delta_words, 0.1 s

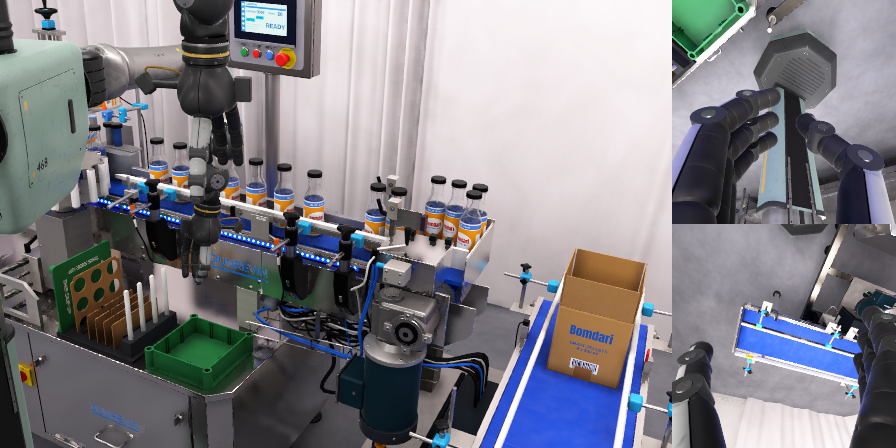R -160 307 856, 0 100 1, 6 -1 100, 126, tips 0 -75 145, 23 74 147, 0 74 147, -23 74 147. L -292 731 1344, -17 98 -10, 42 -2 -91, 15, tips 0 20 145, 23 -12 147, 0 -12 147, -23 -12 147. Base. Camera 1146, 2 40 91, 100 -4 0

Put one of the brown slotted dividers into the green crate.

R right 0 tipaway 0 L left 25 down 43 away 24 ccw 4 tipright 2 close 7t500496498i500502499m500502499r500502499 B500500500
